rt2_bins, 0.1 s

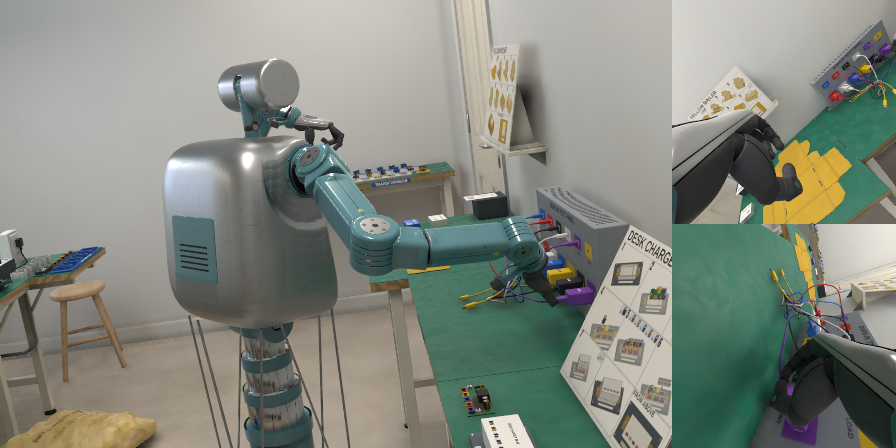R 307 -637 866, 36 -34 -87, 68 73 0, 0, tips 19 37 106, 19 55 108, 7 43 74. L 441 155 1172, 18 -18 -97, -69 68 -26, 13, tips 17 -28 107, 17 -67 108, 6 -44 74. Base. Camera -1052 -1556 1424, 64 74 -20, 73 -67 -15

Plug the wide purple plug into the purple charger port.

0 129 126 128 128 128 128 255 129 133 126 129 124 126 128 128 126 128 128 128 128 128 128 221 128 128 128 128 128 128 128 128 128 128 128 128
